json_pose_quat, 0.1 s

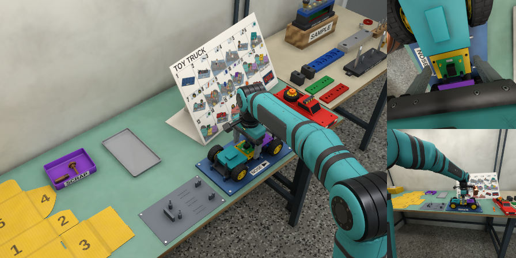R 695 -114 58, 0 0 -100, 98 20 0, 88. Camera -89 504 1098, 64 -33 -70, -47 -88 -1
{"arm": {"position": [0.695, -0.114, 0.058], "rotation": [0.001, 0.631, 0.776, 0.001], "gripper": 0.088}}

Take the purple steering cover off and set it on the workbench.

{"arm": {"position": [0.695, -0.119, 0.086]}}
